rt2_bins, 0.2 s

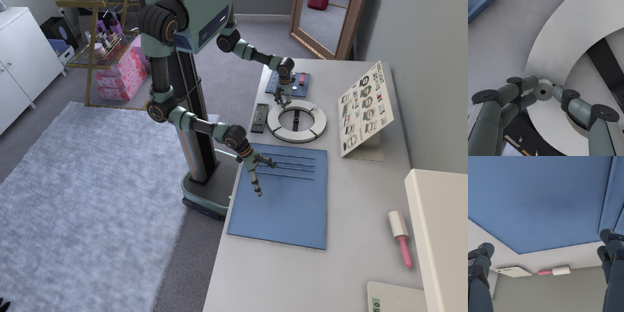R 470 -290 137, 55 0 -83, 0 100 0, 126, tips 0 -75 146, 12 74 147, -12 74 147. L 326 263 50, -4 3 -100, 91 -42 -5, 17, tips 0 16 145, 12 -17 147, -12 -18 146. Base. Camera 736 -923 1121, -35 54 -77, 89 46 -8

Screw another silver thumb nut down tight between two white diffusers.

0 128 128 128 128 128 128 0 128 128 128 128 128 128 128 128 128 128 128 128 128 128 97 252 128 129 128 128 127 129 128 128 128 128 128 128
